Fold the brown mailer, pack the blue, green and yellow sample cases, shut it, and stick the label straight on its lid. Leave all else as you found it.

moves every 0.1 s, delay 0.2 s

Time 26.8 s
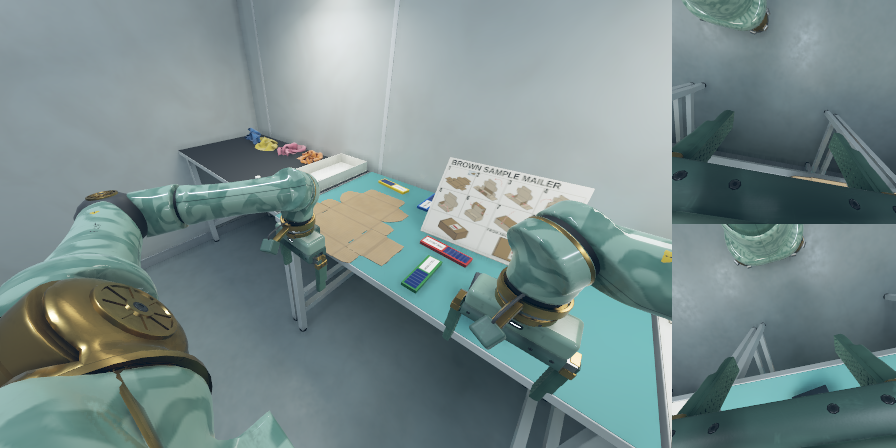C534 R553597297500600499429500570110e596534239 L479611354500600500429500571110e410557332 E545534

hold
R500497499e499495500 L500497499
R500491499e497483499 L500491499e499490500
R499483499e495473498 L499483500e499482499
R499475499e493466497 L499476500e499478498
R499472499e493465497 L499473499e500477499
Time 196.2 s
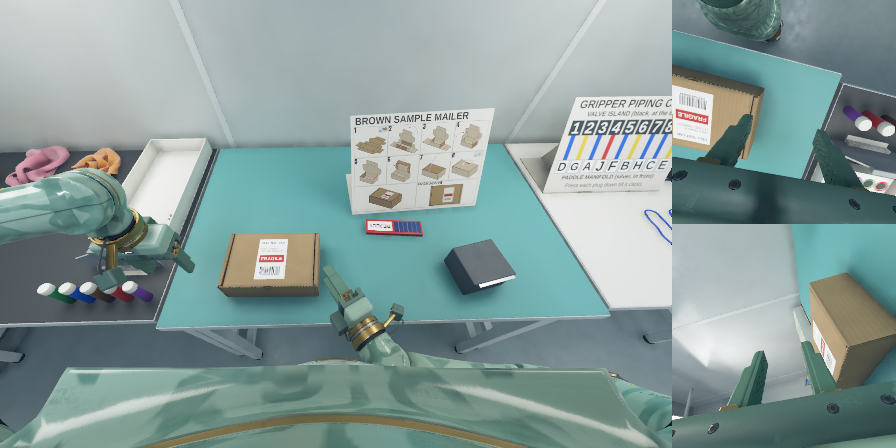C555 R492629305448509585501599490040e590607246 L413621304500600500400500498070e363544256 E500555

done
